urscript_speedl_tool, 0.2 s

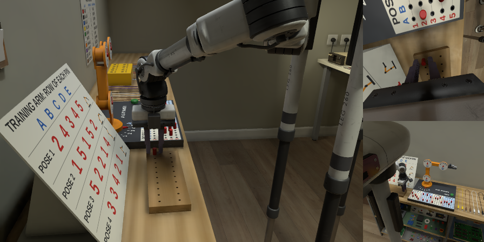R -71 392 771, 0 100 1, 99 0 11, 23. Camera 430, 0 37 93, 100 -1 0

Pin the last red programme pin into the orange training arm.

speedl(in_tool([0.001, 0.001, 0.002, 0.00, 0.00, 0.00]), a=5)
rq_move(255)
